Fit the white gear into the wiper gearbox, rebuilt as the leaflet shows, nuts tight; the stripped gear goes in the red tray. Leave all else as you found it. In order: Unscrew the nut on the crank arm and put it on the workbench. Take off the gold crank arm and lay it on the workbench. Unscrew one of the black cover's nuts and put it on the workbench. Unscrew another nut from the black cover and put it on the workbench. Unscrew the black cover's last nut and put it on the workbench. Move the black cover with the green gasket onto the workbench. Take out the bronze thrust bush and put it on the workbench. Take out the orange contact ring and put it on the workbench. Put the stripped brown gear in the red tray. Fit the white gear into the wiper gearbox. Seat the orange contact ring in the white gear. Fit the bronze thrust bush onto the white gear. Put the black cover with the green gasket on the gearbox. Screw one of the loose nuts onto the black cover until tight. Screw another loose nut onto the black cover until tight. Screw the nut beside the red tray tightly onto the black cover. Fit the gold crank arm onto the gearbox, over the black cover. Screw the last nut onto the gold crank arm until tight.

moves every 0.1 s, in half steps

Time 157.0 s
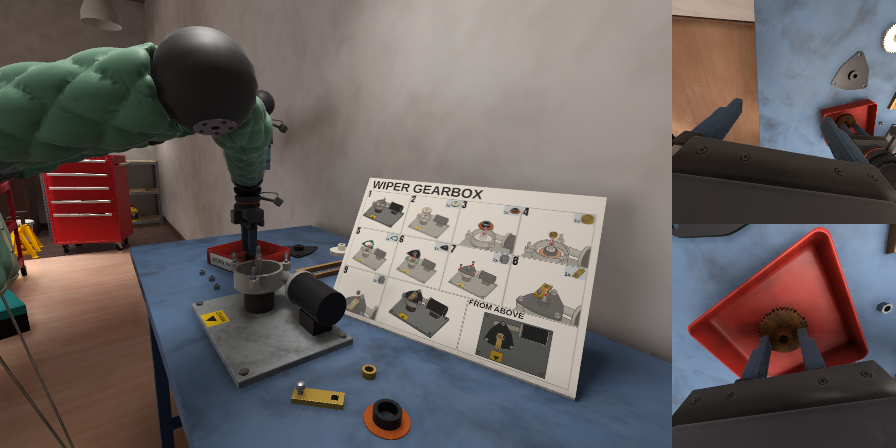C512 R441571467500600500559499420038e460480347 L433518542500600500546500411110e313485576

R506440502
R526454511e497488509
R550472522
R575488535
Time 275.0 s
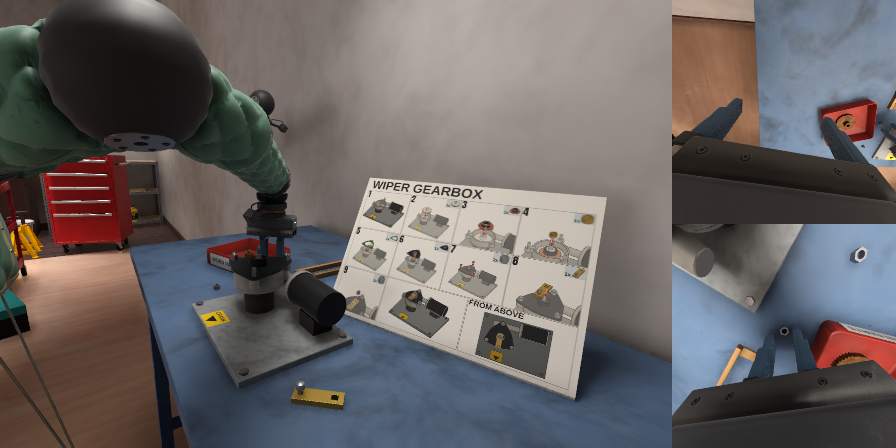C512 R463572437499600500401500512025e458486315 L433518541500600500546500411110e313485576

hold
hold
hold
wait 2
R499498496
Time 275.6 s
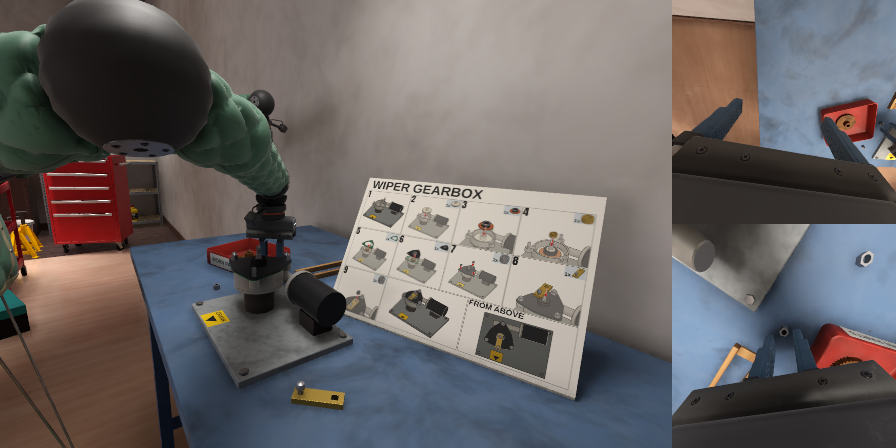C512 R463573438500600500400500507025e459487314 L433518541500600500546500411110e313485576

hold
hold
R501496498
hold
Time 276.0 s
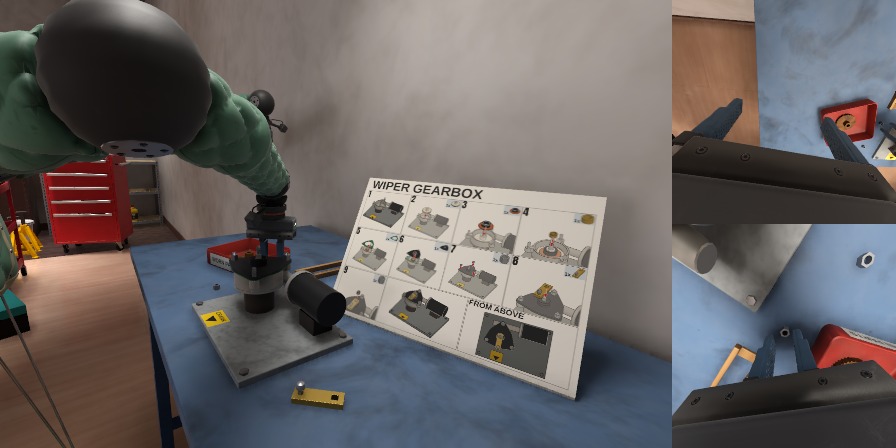C512 R463573437500600500400500507025e458487314 L433518541500600500546500411110e313485576

R498500499
R498516499
R497530501
R497530501
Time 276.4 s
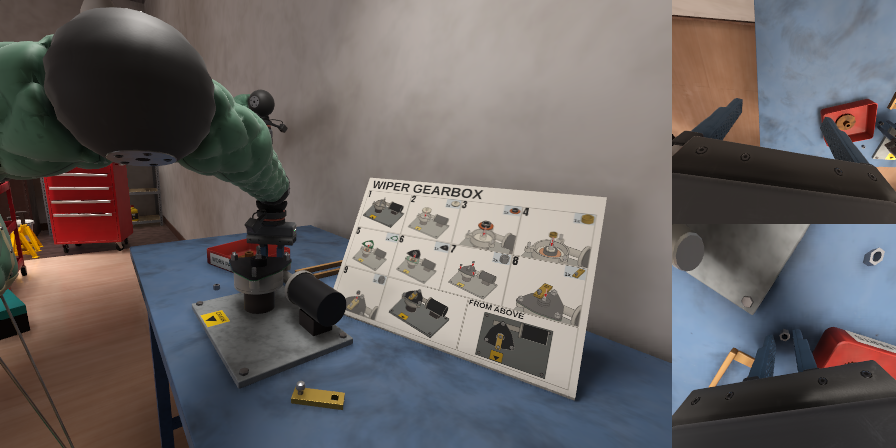C512 R463577438500600500400500507025e459489315 L433518541500600500546500411110e313485576

R498520499
R499510497
hold
hold
R498496499500500500483
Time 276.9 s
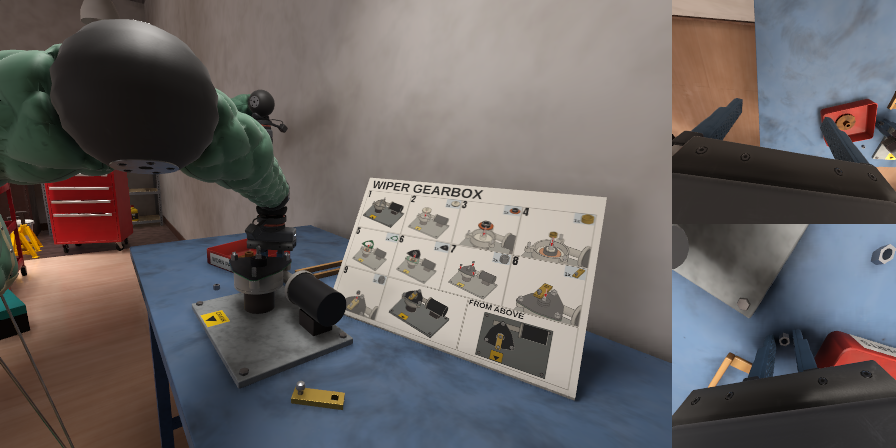C512 R463580438500600500400500507025e459490315 L433518541500600500546500411110e313485576

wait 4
R499496497500500500495
hold
R499498497
hold
hold
